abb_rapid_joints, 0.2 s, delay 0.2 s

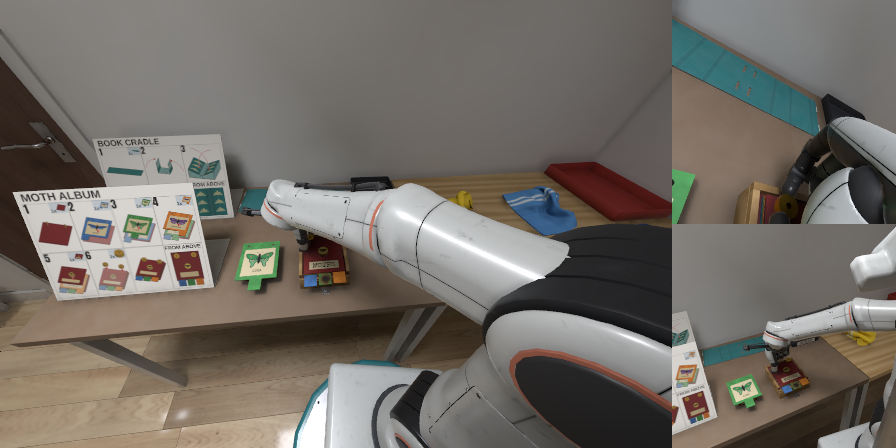R joints -43 -4 120 -56 56 64, 486 268 56, -1 -1 -100, 98 -19 0, 9, tips 26 45 154, 26 86 155, 9 64 90, -14 60 80, -31 59 72. Torso joints 304. Base. Camera 22 162 594, 71 4 -70, 6 -100 0
MoveAbsJ [-43.1,-3.5,120.5,-56.2,56.0,63.5], vmax, fine, tool0;
g_MoveTo 8.5;
Set_thumb [26.0,44.9,153.9];
Set_index [25.8,85.9,155.0];
Set_middle [8.9,63.6,89.6];
Set_ring [-14.2,60.0,79.8];
Set_little [-31.1,59.4,72.4];
Set_torso [304.1];
Set_base [0.0,0.0,0.0];

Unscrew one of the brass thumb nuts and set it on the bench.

MoveAbsJ [-38.6,-7.3,124.4,-46.7,42.3,48.6], vmax, fine, tool0;
g_MoveTo 8.3;
Set_thumb [26.4,43.9,154.0];
Set_index [26.3,86.3,155.3];
Set_middle [8.8,62.8,89.4];
Set_ring [-14.2,59.4,79.7];
Set_little [-31.2,59.4,73.1];
Set_base [0.2,0.0,0.0];
